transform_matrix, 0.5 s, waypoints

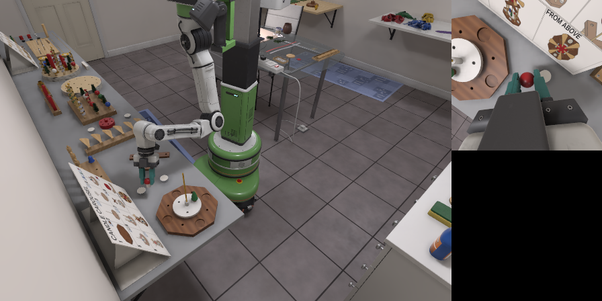R 774 54 855, 37 20 -91, 48 -88 1, 30. Base. Camera 1267 751 1718, -64 -39 -66, -53 85 1
matrix: 0.796 0.477 0.373 0.774 0.435 -0.879 0.196 0.054 0.422 0.006 -0.907 0.855; gripper: 0.030
base: 0.000 0.000 0.000

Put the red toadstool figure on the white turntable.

matrix: 0.692 0.648 0.318 0.763 0.585 -0.762 0.279 0.189 0.424 -0.007 -0.906 0.863; gripper: 0.001
